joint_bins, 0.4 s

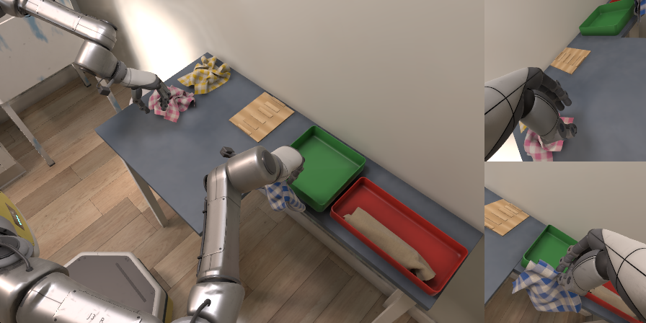R joints 59 84 -61 116 61 -54 59, 662 -374 164, 4 8 -100, 100 1 4, 0, tips 18 46 133, 26 61 135, 6 61 134, -11 57 131. L joints 95 60 -94 109 -109 44 -123, 593 93 123, -3 -6 -100, -91 41 0, 33, tips 15 -26 134, 25 -75 135, 7 -76 135, -11 -76 131. Torso joints 628. Base. Camera 293 -709 968, 34 45 -83, 73 -68 -7

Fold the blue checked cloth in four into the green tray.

128 128 128 128 128 129 127 0 128 128 128 128 128 128 128 128 128 128 128 128 128 128 128 128 128 128 128 82 128 128 128 128 128 128 128 128 128 128 128 128 128 128 128 128
